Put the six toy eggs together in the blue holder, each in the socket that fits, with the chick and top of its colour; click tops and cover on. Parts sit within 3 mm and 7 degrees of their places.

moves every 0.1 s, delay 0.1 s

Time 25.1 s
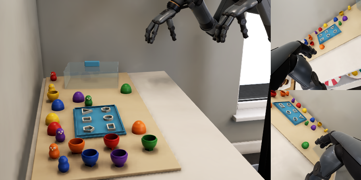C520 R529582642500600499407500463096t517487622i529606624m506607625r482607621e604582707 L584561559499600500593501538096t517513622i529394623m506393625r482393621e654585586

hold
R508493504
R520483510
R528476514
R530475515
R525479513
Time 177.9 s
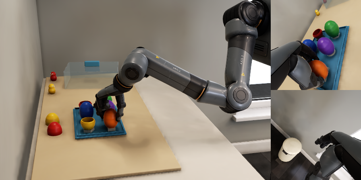C520 R652599686499600500463500593096t517487622i529606623m506607625r482607621e687619616 L479623529499600502584502445042t515483623i526424624m506424624r486457556e580606522

L500501500t500501500i500499500m500499500
Lt500501500i500498500m500498500
Lt500502500i500498500m500498500
Lt501508500i501492500m500492500r500501504
L500499500t501506500m500492500r500501505
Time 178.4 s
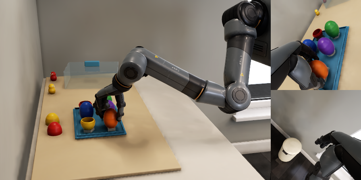C520 R652599686499600500463500593096t517487622i529606623m506607625r482607621e687619616 L479623529500600502584501445048t515486623i526421625m506421624r486457556e580606522

L500492500t501504500i500496500m500495500r500501505
L500483500t501500500m500500501r500501506
L500476500i500502500r500501505e492496497
L500471500499500500500i500501500r500501504
L500467500498500500500m500501500r500501502
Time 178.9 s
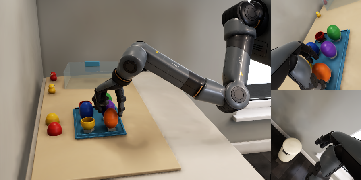C520 R652598686499600500463500593096t517487622i529606623m506607625r482607621e687619616 L479616529500600502584501445059t517491623i527416625m506415625r487459564e578604521

L500468500
L500473500r500500501
L500480500
L500490500
hold
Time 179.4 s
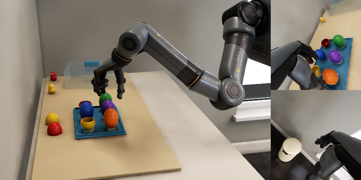C520 R652599686499600500463500593096t517487622i529606623m506607625r482607621e687619616 L479601529500600500584500445058t517490623i527416625m506416625r487460567e573600517

hold
B501500500
L500500500 B507500498
B519500495
B532500492
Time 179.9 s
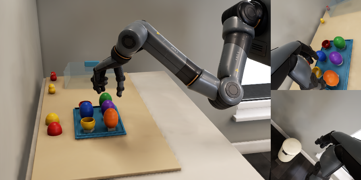C520 R651598687499600501463499593096t517487622i529606623m506607625r482607621e687619617 L478600530500600500584500445058t517490623i527416625m506416625r487460567e572600518

B543500488
B552499486
B558499484
B561499485
B561499486
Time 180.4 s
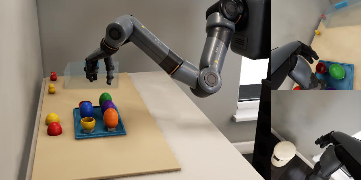C520 R647599713500600500468500595096t517487622i529606623m506607625r482607621e680619638 L467600564500600500581500441058t517490623i527416625m506416625r487460567e561600544

B558499486
B551499488
B542499491
B531500494
B518500498
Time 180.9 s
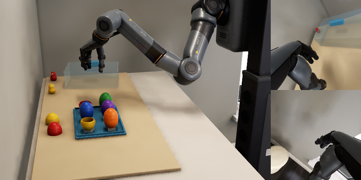C520 R644599740500600500473500596096t517487622i529606623m506607625r482607621e674619665 L457600600500600499578500437058t517490623i527416625m506416625r487460567e549600577

hold
hold
hold
hold
hold
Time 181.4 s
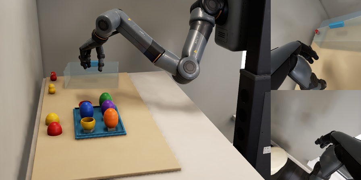C520 R644598742499600500473500596096t517487622i529606623m506607625r482607621e673619669 L457600602500600500578500437058t517490623i527416625m506416625r487460567e548600581

hold
hold
hold
hold
hold
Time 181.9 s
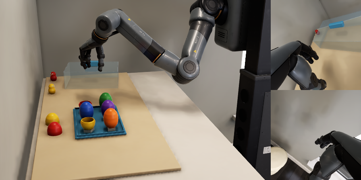C520 R644598742500600500473500596096t517487622i529606623m506607625r482607621e673619669 L456600602500600500578500437058t517490623i527416625m506416625r487460567e548600581

L492498503500497500500t500495500i500504500m500505500
L482497506500493500500t500490500i499510500m500510500
L473497510500490500500t500496500i500502500m500502500
L466498513500488500500t501485498i499507499m500507498r500500498
L461500515499485500500t500498500i500503500m500504500r500501500
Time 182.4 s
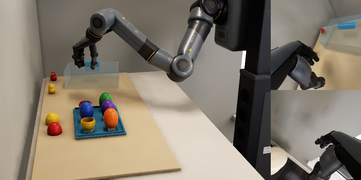C520 R644599742499600500473500596096t517487622i529606623m506607625r482607621e673619669 L445599606501600500586500449044t517483623i526422625m506422625r487460566e540597584

L458501516499483501500t500497500i500505500m500505500r500500501
L456503517500483501500t499503501i500501501m500500501r500500501
L455506517500483501500t501487498i500506499m500505498r500499499
L455510516499483501500t500499500i500502500m500502500r500500499
L458513515499484501500t500494499i500505499m500504499
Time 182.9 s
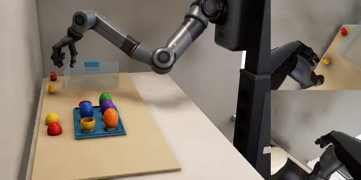C520 R644599742499600500473500596096t517487622i529606623m506607625r482607621e673619669 L421602615501600500598499479027t518473623i526429624m506429624r487459566e523591594

L463517514499484502500t499505501i500499500m500499501r500500501
L469519512500486502500
L480520508500489501500
L489518504500492501500
L496512501500495501500
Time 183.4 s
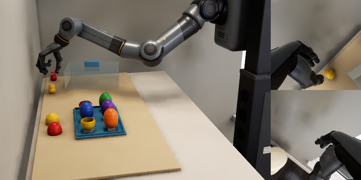C520 R644599742500600500473500596096t517487622i529606623m506607625r482607621e673619669 L407612621501600500600499502032t517478624i526429624m506429624r487459567e515588604

L499504500
hold
hold
L500510500
L500521500499500501500
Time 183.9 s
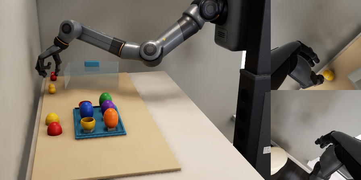C520 R644599742500600500473500596096t517487622i529606623m506607625r482607621e673619669 L406615621500600500600500504033t517478624i526429624m506429624r487459567e516589605

L500526500
L500525500
L501520500
L500512500
L500506500
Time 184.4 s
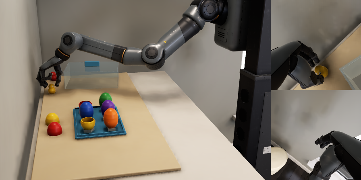C520 R644599742500600500473500596096t517487622i529606623m506607625r482607621e673619669 L406626621500600499600500504033t517478624i526429624m506429624r487459567e518592606

hold
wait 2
Lt500494500i500503500m500505500
hold
Li500503500m500505500
Lt500496500i500503500m500505500
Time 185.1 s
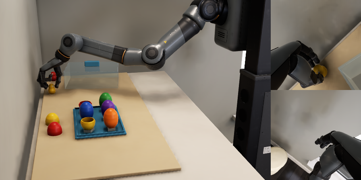C520 R644599742500600500473500596096t517487622i529606623m506607625r482607621e673619669 L406627621500600499600500504026t517474624i526430624m506432625r487459567e518593606

Lt500496500i500503500m500505500
Lt500501500i500503500m500505500
Li500501501m500499500
Lt501495499i500500499m500501499r500500499
Lt501489497i500502499m500502498r500500497
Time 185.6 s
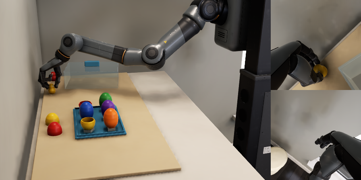C520 R644599742500600500473500596096t517487622i529606623m506607625r482607621e673619669 L406627621500600499600500504022t517474624i525434625m506437625r487459567e518593606

Lt501489497m500505498
L500499500t500493499m500504499r500500497
L500497500t500494499r500500497
L501491500r500500497
L502483499r500500497
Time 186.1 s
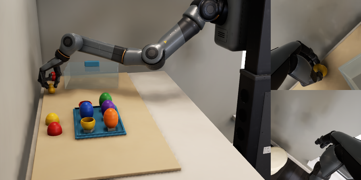C520 R644599742500600500473500596096t517487622i529606623m506607625r482607621e673619669 L406626621500600499600500504020t517470624i525433624m506436625r487459563e518592606

L505476492
L509471483500499500500t500493498i500504499m500505498r500500497
L515470472501497500500
L521473464501495499500t500492498r500499497
L524477459500493499500
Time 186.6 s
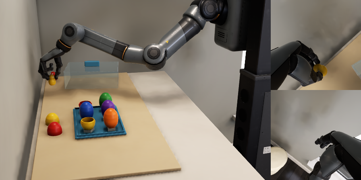C520 R644599742500600500473500596096t517487622i529606623m506607625r482607621e673619669 L410613614499600500600501506019t517471623i525433624m506436624r487459559e520592600

L524480456500493500500
L525485455500493499500r500499499
L526488454500493499500
L526490453500493499500e519501480
L526491453500493499500
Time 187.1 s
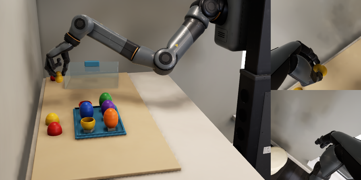C520 R644599742500600500473500596096t517487622i529606623m506607625r482607621e673619669 L425603587499600500598501520019t516470623i525433624m506436624r486458556e531594587

L526493453499492500500
L527495453499492500500
L527496453500493499500
L526498453500493499500
L526500453500493500500
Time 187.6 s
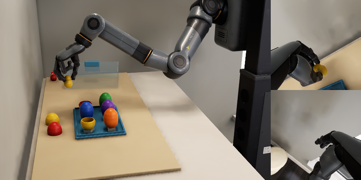C520 R644599742500600500473500596096t517487622i529606623m506607625r482607621e673619669 L438600563500600500595500533019t516470623i525433624m506436624r486458556e539595581

L526501453500493500500
L526504453500493500500
L526508454500493500500
L525514458499493500500
L521519463499493500500
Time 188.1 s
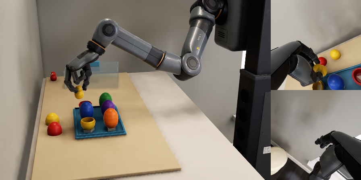C520 R644599742500600500473500596096t517487622i529606623m506607625r482607621e673619669 L453602537500600501589500545019t516470623i525433624m506436624r486458556e549594575

L515522473500495500500
L509523484500496500500
L504517494
L501508499
hold
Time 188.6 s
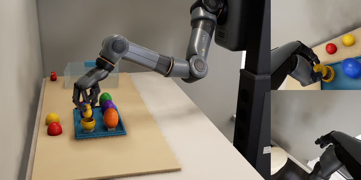C520 R644599742500600500473500596096t517487622i529606623m506607625r482607621e673619669 L460613524500600500585500552019t516470623i525433624m506436624r486458556e555597575

hold
L500505501497499500500
L500511502495499501500
L500514502
L500515501
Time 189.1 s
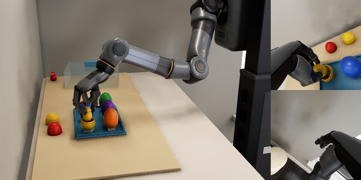C520 R644599742500600500473500596096t517487622i529606623m506607625r482607621e673619669 L460615524499600496585503553019t516470623i525433624m506436624r486458556e556598576

L501513499
L501509499
L500504500t502491498m500505498r500499500
hold
hold
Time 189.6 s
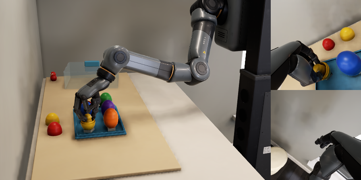C520 R644599742500600500473500596096t517487622i529606623m506607625r482607621e673619669 L460621524499600496585503553019t517470623i525433624m506436624r486458556e557600578

Lt500496499i500502500m500503499
Lt499500500i500501500m500500501r500501500
Lt499501500i500499500m500499500
Lt499502500i500498500m500498500
Lt500502500i500497500m500497500
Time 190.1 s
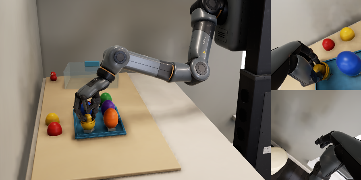C520 R644599742500600500473500596096t517487622i529606623m506607625r482607621e673619669 L460621525499600496585503553021t517472624i525433624m506436625r486457556e557600578

Lt500503500i500497500m500497500
Lt500505500i500496500m500494500r500501504
Li500498500r500501505
Lr500500506
Lr500501506
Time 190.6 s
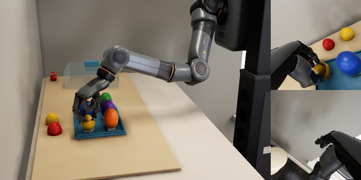C520 R644599742500600500473500596096t517487622i529606623m506607625r482607621e673619669 L460621525499600496585503553032t516477624i526428624m506429625r487459560e557600578

L500495500r500501505
L500484500r500501504
L497477507
L492475520
L486479533500501500500
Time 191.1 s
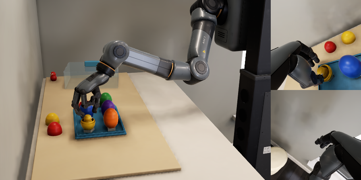C520 R644598742499600500473500596096t517487622i529606623m506607625r482607621e673619669 L459614527499600496585504553033t516478624i526428624m506428625r487460566e555599577

L481485543501503499500
L478492548501505499500
L477495549501505500500
L478498549502505500500
L478499550502506499500
